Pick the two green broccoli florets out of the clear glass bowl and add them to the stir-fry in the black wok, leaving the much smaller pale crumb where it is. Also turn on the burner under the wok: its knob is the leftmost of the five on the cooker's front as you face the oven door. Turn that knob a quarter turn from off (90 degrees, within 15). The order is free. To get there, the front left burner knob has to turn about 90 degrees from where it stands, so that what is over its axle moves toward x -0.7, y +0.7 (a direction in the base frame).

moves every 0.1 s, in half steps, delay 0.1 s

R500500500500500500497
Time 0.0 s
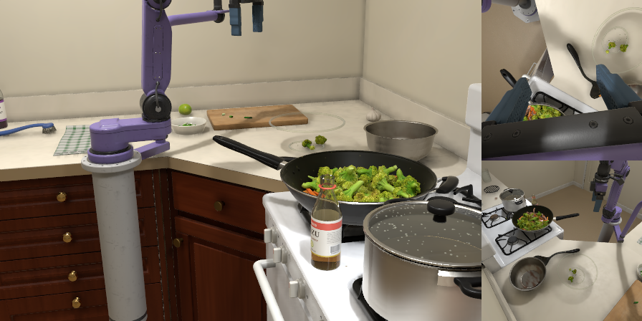C519 R501545647500600500557500582094e443517629

R509510506500506498500
R521526515502514499491
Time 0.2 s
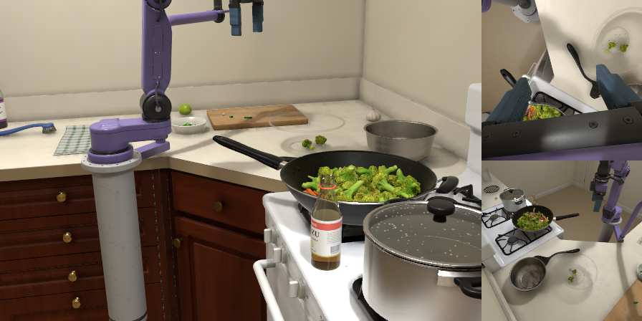C519 R502546648501600500559499581094e443517629

R536546528503522497500
R550560537505530495484
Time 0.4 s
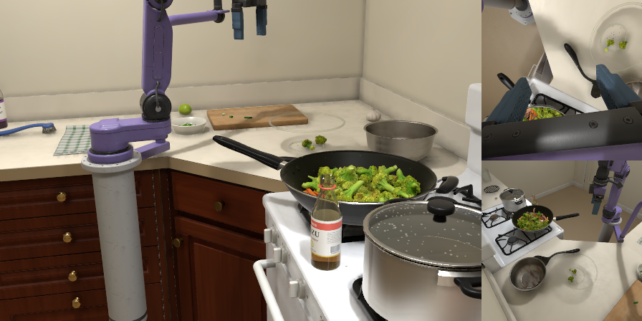C519 R506550651502600501565498576085e444517631

R557568543506534493500
R559572544506536493494
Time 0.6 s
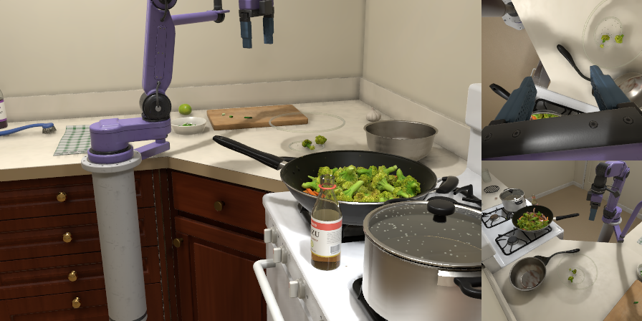C519 R512558655504600503575495566078e447518633

R559574544506536493500e538508514
R559572544506536493494
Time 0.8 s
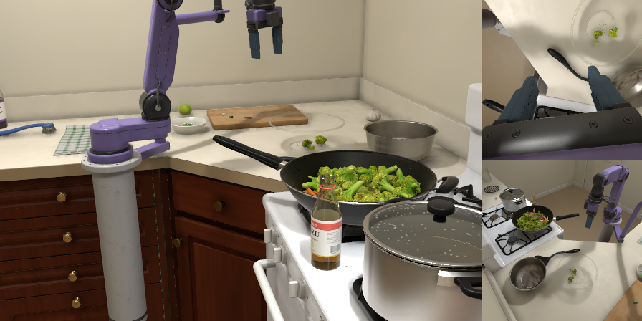C519 R518566660507600505583492555072e452519635

R561572544506538493500
R561572544506538491493e546518522
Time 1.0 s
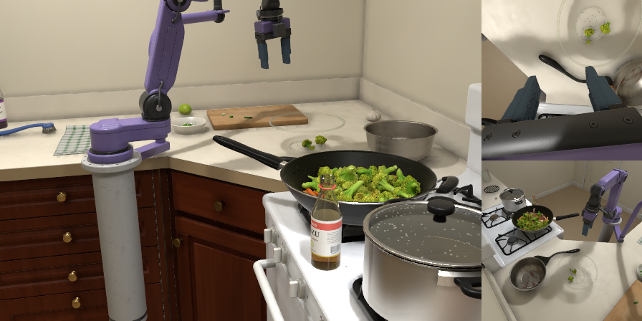C519 R523572664509599505588490546066e454519636

R560572542506536491500
R559574544506536493493
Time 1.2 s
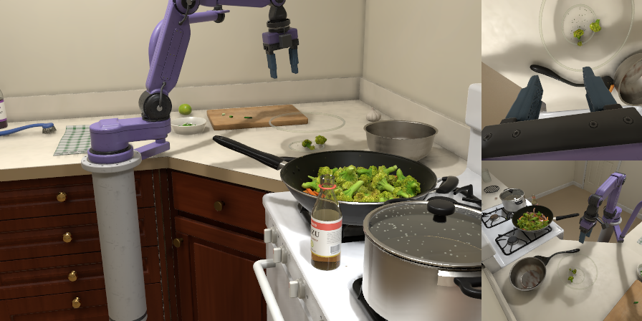C519 R530580668513599506594486532059e459521639

R559576546506536493500
R560578542506536491497
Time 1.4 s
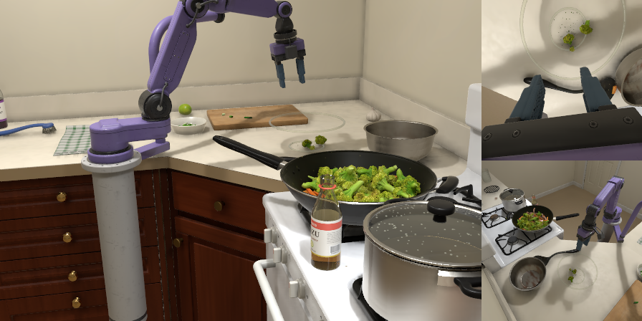C519 R538591675516599506597483515052e468526644

R556582539506536491500e553538528
R554586538506534493500e556546524
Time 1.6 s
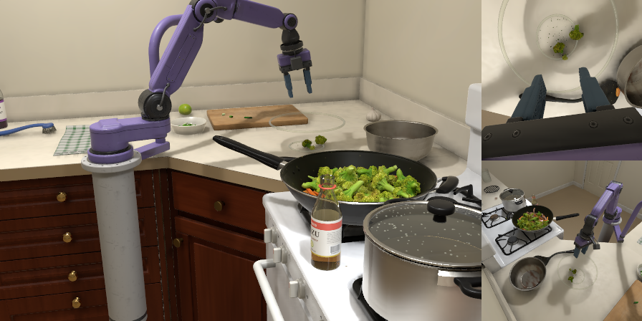C519 R544600679520598505598480501049e474530648

R549586535506532493500e551548525
R544586530506530493500e544548530
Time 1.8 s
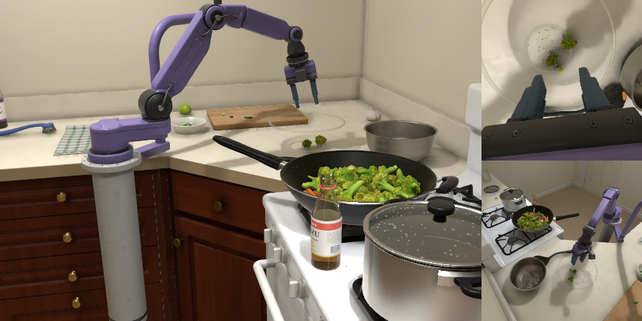C519 R550610683522597505597478489049e479536651

R533574523505522495500
R521554515503516497500
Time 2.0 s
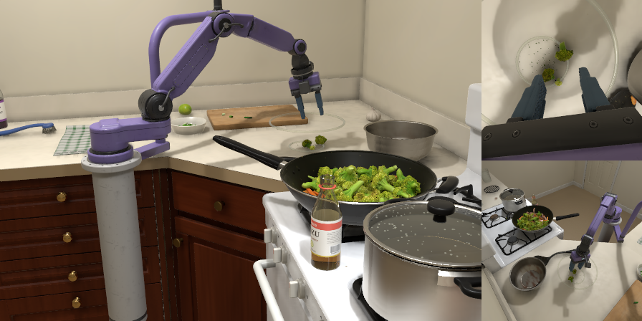C519 R554619686524597504595477479049e484541654

R513530507
hold
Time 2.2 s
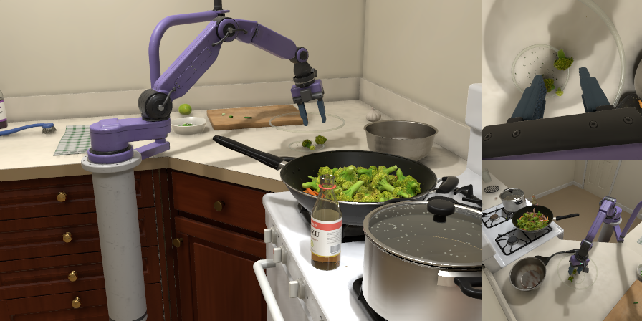C519 R555622687525597504594476476049e485543655

hold
R500500500500500500500
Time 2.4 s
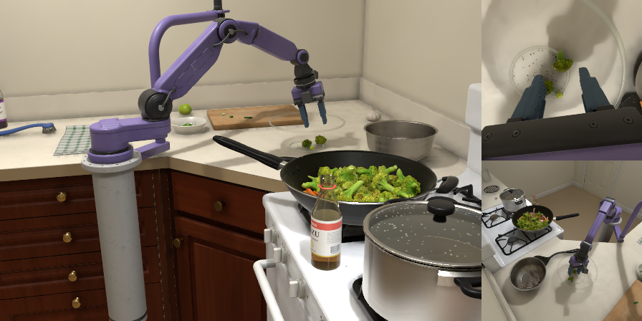C519 R555622687525597504594476476049e485543655

hold
R504512501
R510532500
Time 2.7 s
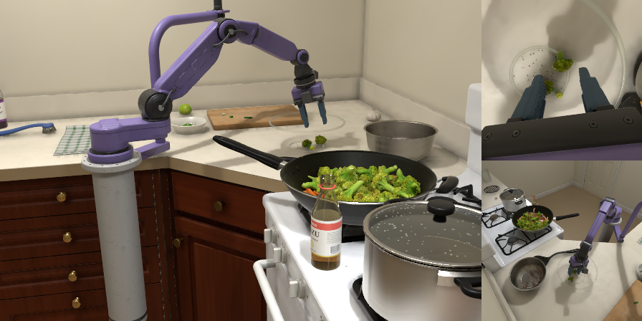C519 R556623687525597504594476476049e486544656

R513546499
R513550499502502499500
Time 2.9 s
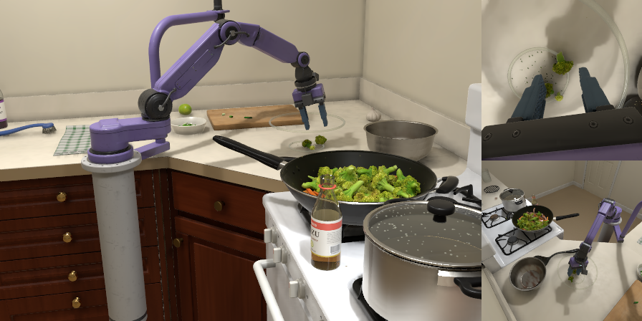C519 R557627687525597504594476476049e488546656

R510544500
R506538501500500500500
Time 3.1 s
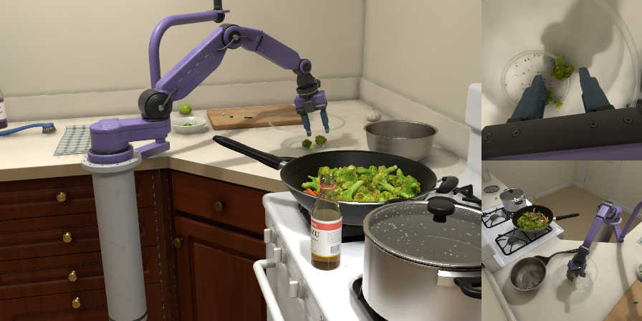C519 R558633687526597504594476475049e490549657

R504524501
R500510500
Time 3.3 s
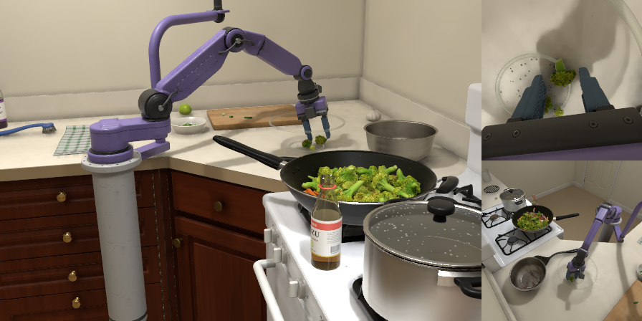C519 R559636687526597504594476475049e490550657

hold
R500500502500500500497
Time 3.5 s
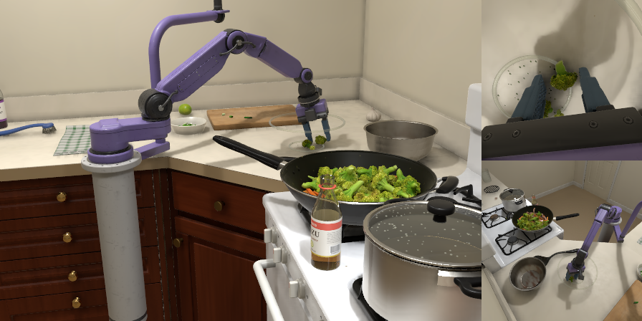C519 R559637687526597504594476475049e491551657

R500500502
hold
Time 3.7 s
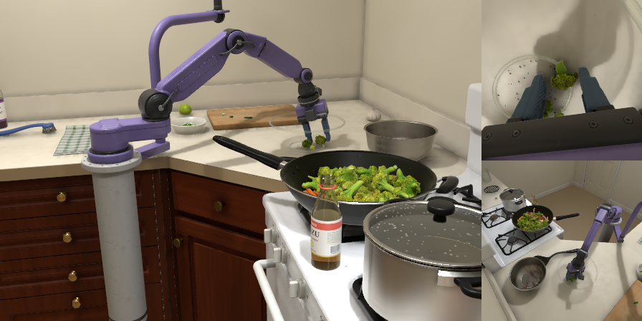C519 R559637687526597504594476475049e491551657

R500500500500500500497
hold
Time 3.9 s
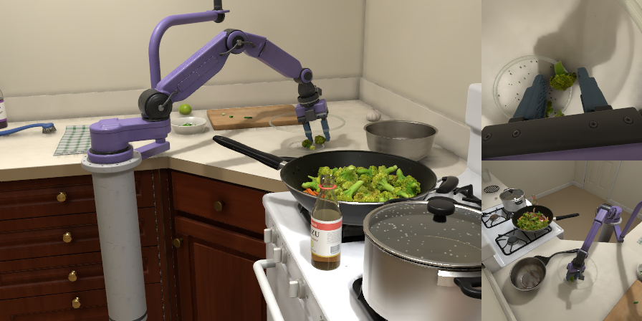C519 R559637687526597504594476475046e491551657

R500500500500500500497
hold
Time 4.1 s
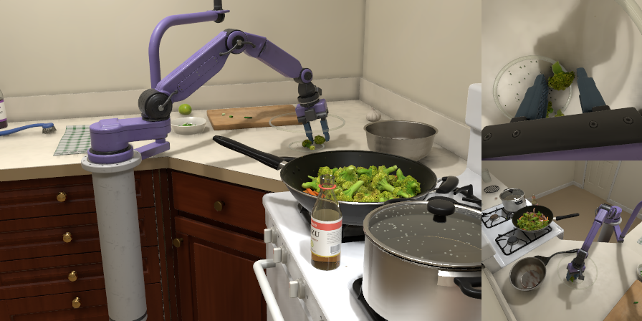C519 R559637687526597504594476475043e491551657

R500500500500500500497
hold
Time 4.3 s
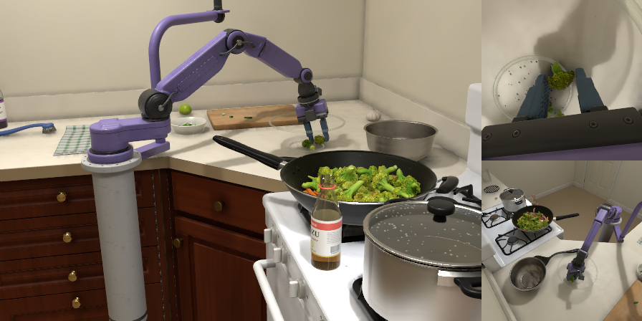C519 R559637687526597504594476475040e491551657

R500500500500500500497
hold
hold
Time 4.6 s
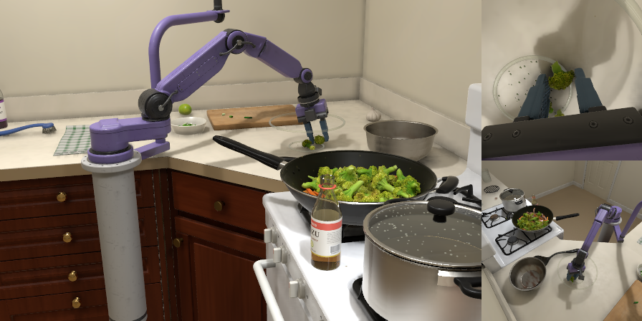C519 R559637687526597504594476475037e491551657

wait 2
R498476500
R498450500
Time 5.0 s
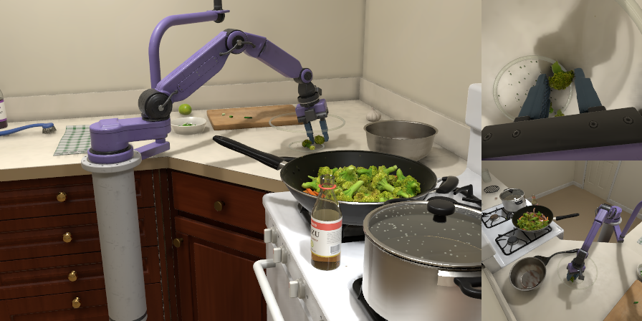C519 R559637687526597504594476475037e490550657

R496424499
R495408497
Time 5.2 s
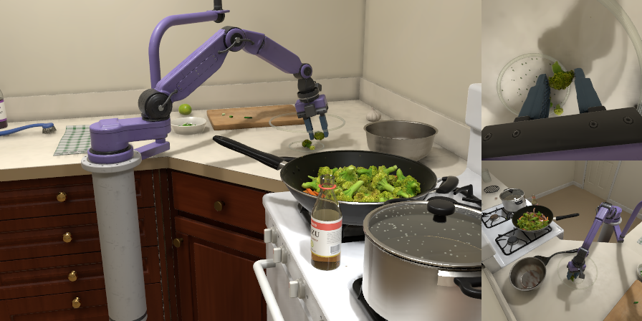C519 R558632687526596504594476475037e489548657

R494400490
R493402480500498502500
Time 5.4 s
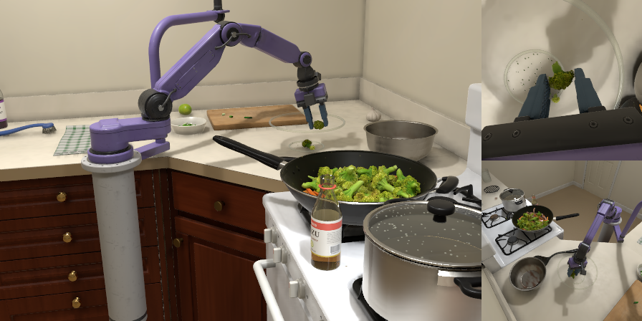C519 R558619686526596504594476475037e485542654

R490414456499496504500
R488430431499494504500
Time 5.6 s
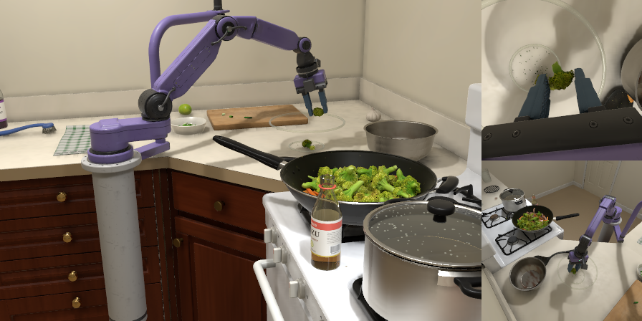C519 R557608683525597505594477476037e482538651

R487458412497492505500
R487480402497492505500
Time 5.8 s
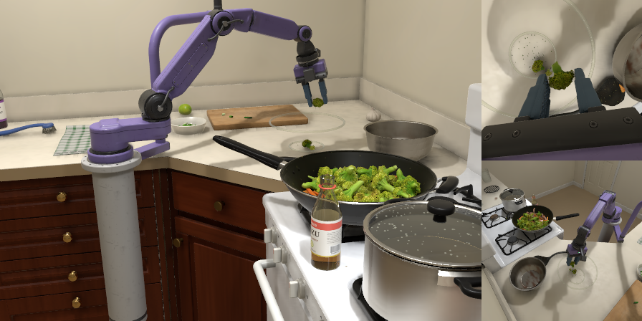C519 R555601675524597505595478479037e480534645

R487494396499492506500
R487500396499492506500
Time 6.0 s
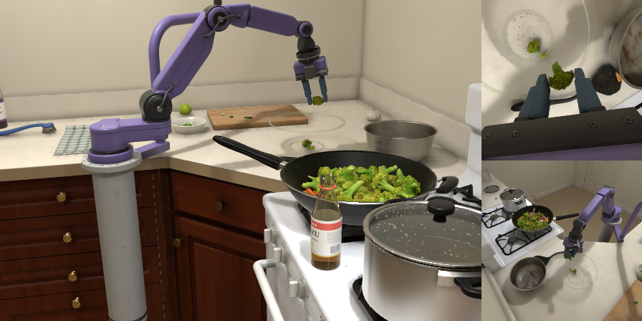C519 R554600664522598504596479482037e478531638

R487502396497490505500
R487502396497490505500
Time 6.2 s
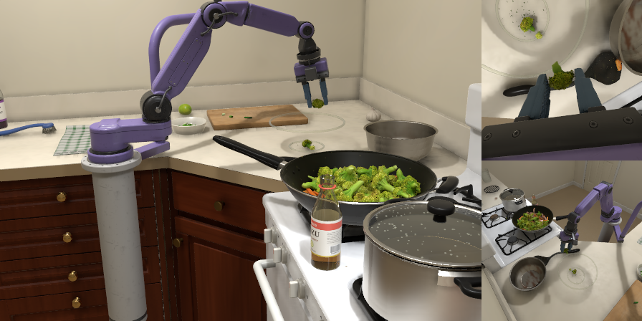C519 R552600652519598504597481485037e477529632

R485502395499492506500
R485500395499492506500
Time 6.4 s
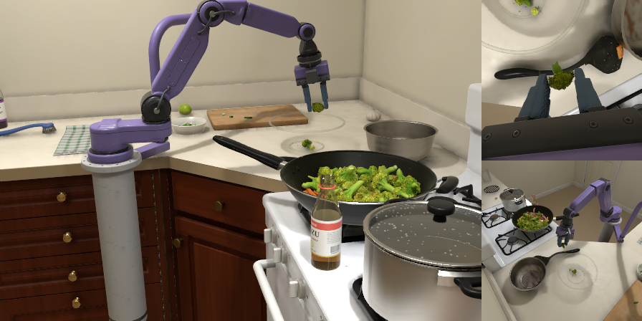C519 R551600640517598504598483489037e476528626

R487502394497490505500
R487502396497490505500
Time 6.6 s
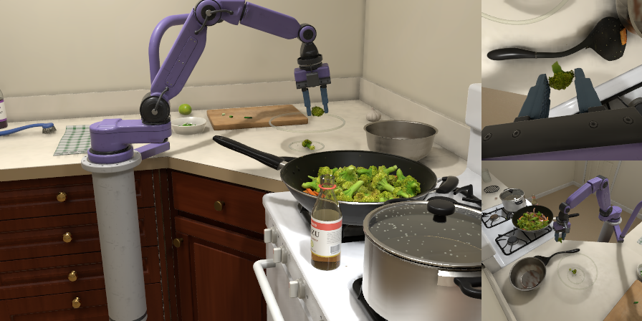C519 R549600629515599504599485493037e475527620

R486500398499492506500
R487500396499492506500
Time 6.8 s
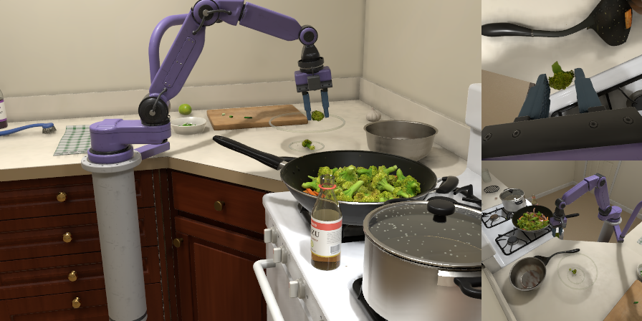C519 R548600620514599504599486496037e475527617

R487502396497492505500
R487502396497490505500
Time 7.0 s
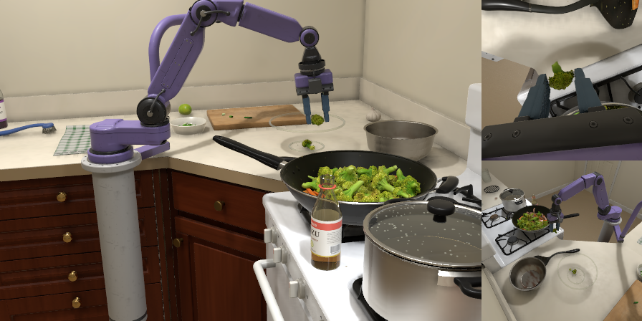C519 R546600606511599504599489500037e475528609

R485500395497490505500
R487500394497492505500
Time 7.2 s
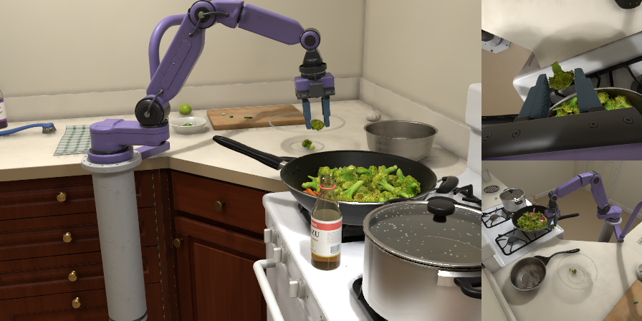C519 R545600594509600503600491504037e475528603

R487502396497492505500
R485502395499492506500
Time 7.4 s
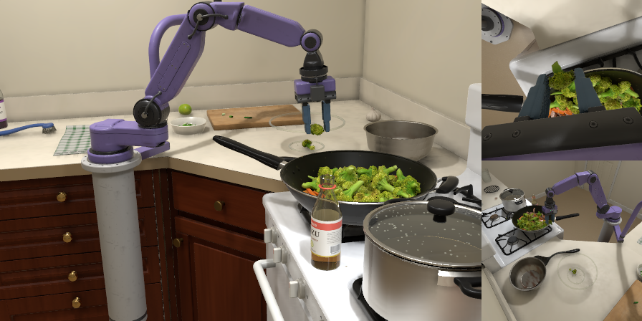C519 R543601582507600502600493507037e476530597

R487502396499490506500
R487500396497490505500
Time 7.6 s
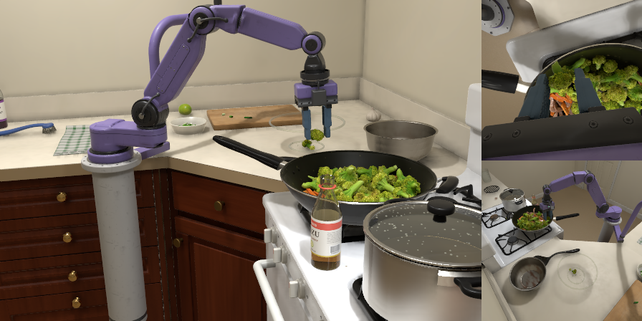C519 R542601573505600502599495510037e476531594

R488500400497492505500
R488502408497492505500
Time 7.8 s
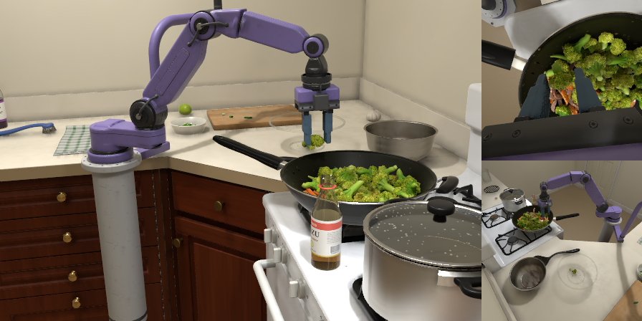C519 R540601562503600501599497514037e478534588

R491502430
R494500451500496502500
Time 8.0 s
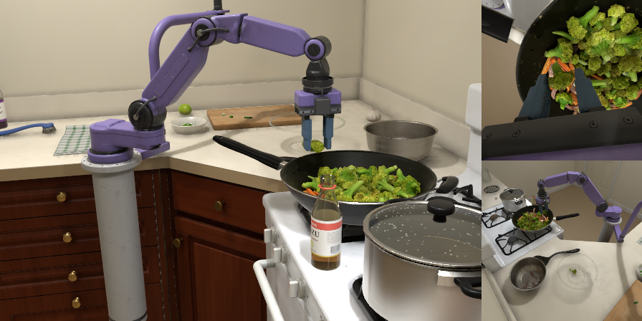C519 R539601550500600500598500517037e479538580

R498500475
hold
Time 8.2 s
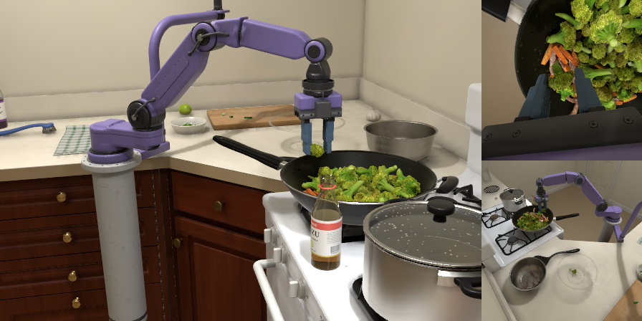C519 R538601546500600500598500518037e479539579

hold
hold
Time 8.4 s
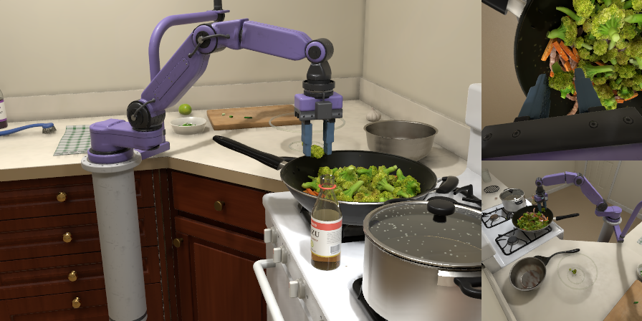C519 R538601545500600500598500519037e480540578

hold
R500518502
R500538502
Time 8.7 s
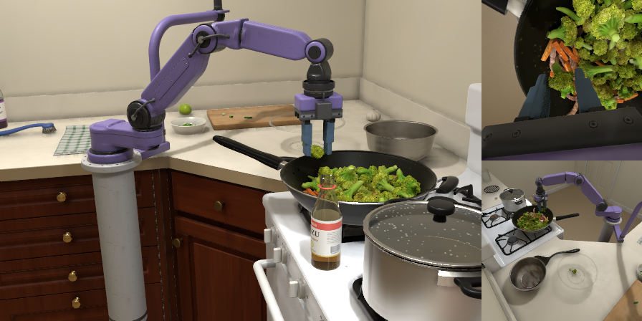C519 R538601545500600500598500519037e480539578

R500552500
R500558500
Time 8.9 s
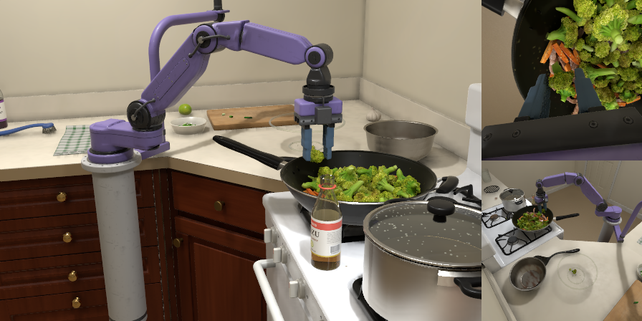C519 R538606545500600500598500519037e480540578

R500560502
R500558502
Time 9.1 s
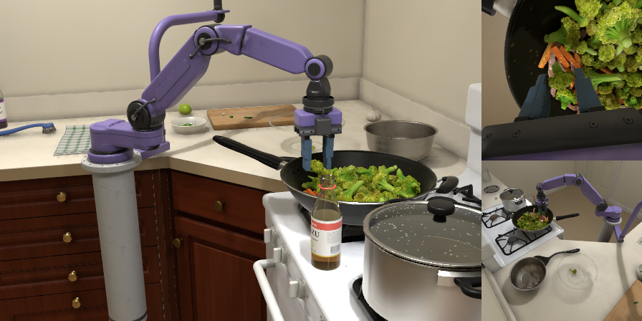C519 R538612545500600500598500519037e481541577

R500548500
R500536500500500500514
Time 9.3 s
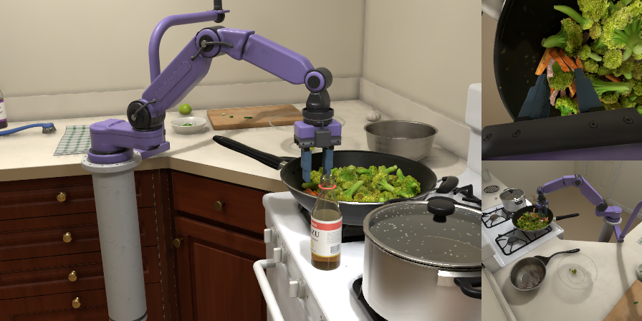C519 R538619545500600500598500519037e482543577

R500520502
hold
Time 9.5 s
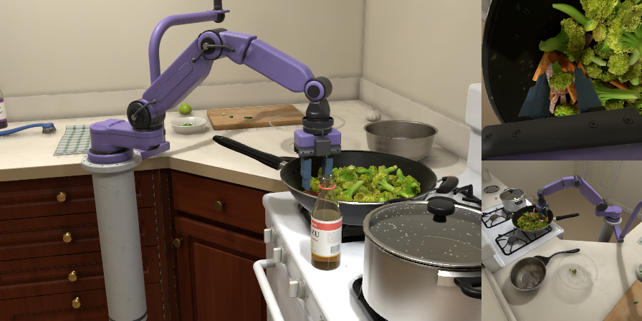C519 R538622545500600500598500519037e483543576

R500500500
hold
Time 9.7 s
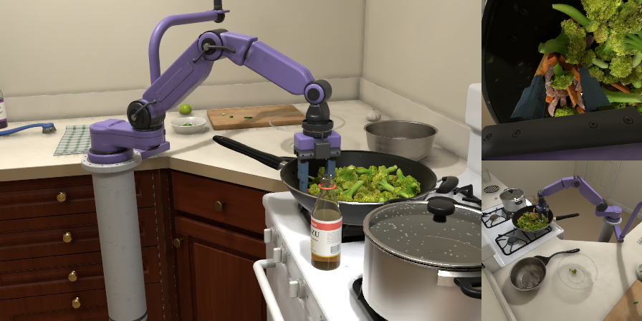C519 R538623545500600500598500519051e483543577

hold
R500476500
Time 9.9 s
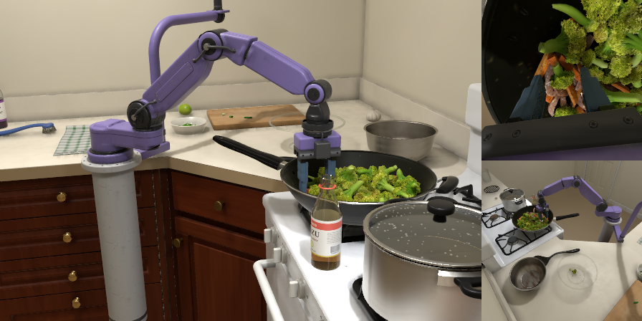C519 R538623545500600500598500519051e483543577

R500450502
R500426506
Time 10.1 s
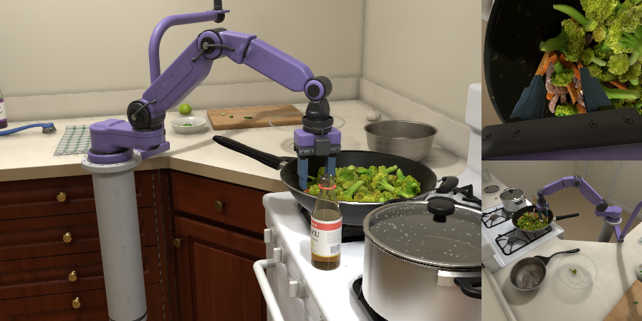C519 R538618546500600500598500519051e482542577

R502414517
R504420542
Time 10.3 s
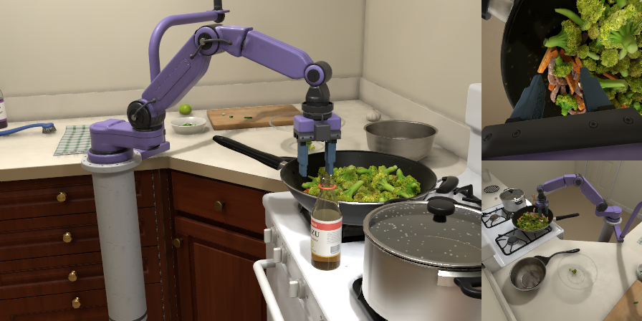C519 R538608547500600500598500518051e480539579

R505436569
R506462590
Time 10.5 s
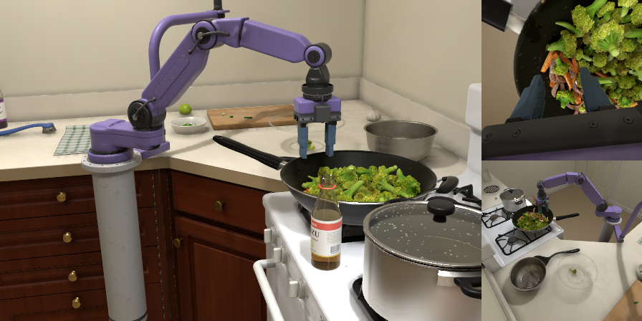C519 R539602552500600500598500519051e479538581

R506486600
R507500603
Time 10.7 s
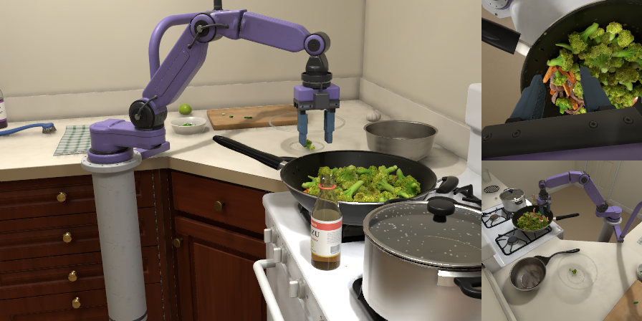C519 R539599563500600500598500519051e478534587

R507504603
R507504603
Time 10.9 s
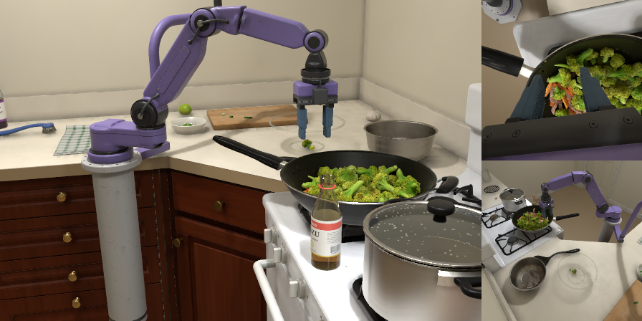C519 R540599574500600500598500519051e477532593

R505504602
R507504605
